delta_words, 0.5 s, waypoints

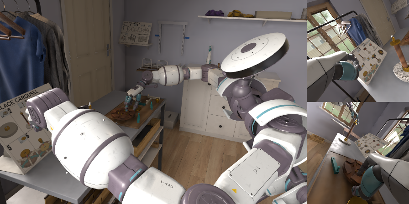R -129 608 1376, -19 96 -19, -66 -27 -70, 26, tips 22 28 152, 22 93 155, 9 55 89. L -367 404 667, -24 94 24, 65 33 -68, 0, tips 45 -96 117, 40 -136 150, 7 -49 81. Base. Camera 1469, 1 37 93, 100 -4 0

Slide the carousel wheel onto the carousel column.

R down 5 near 2 tipaway 0 close 4t499500501i501493499m500500503 L right 0t500500500i500500500m500500500 B500500500
